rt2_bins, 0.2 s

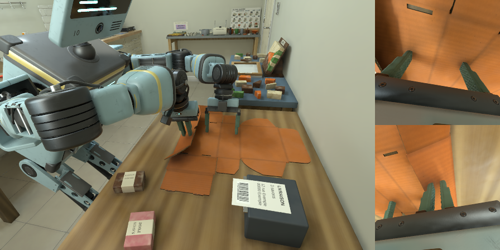R 505 -42 46, 11 23 -97, -99 0 -11, 13. L 623 35 17, 1 -31 -95, 100 1 0, 99. Base. Camera 660 -635 438, -21 83 -51, 97 22 -5

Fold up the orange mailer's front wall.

0 128 128 127 128 128 128 227 128 128 128 128 128 128 23 128 128 128
